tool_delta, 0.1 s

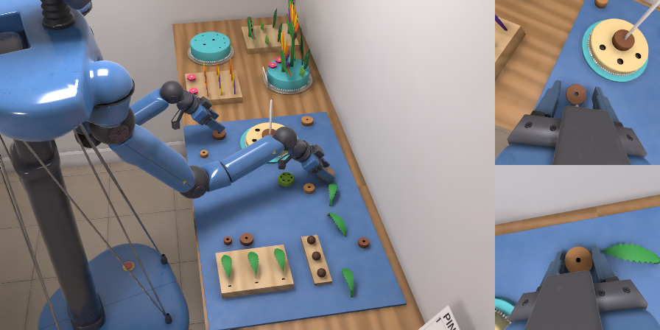R 266 1343 1417, 66 74 12, 18 0 -98, 52. L -105 1302 1623, 63 74 23, 34 0 -94, 62. Base. Camera 2193, 0 68 73, 100 0 0

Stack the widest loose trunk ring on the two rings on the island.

R503500497500500500497 L500500500 B500500500
